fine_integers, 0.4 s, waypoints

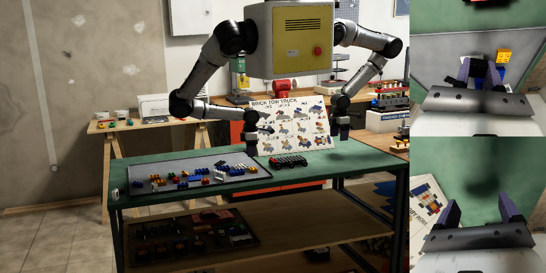R 140 -400 922, 0 0 -100, -98 19 0, 77. L 213 56 901, 0 0 -100, -91 41 0, 31. Camera -1247 892 1436, 89 -37 -26, -40 -92 -6
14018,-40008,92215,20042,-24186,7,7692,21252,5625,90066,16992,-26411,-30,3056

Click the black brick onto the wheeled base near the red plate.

14019,-40019,92229,20045,-24192,3,7692,17491,-3656,90078,19100,-24929,-53,4
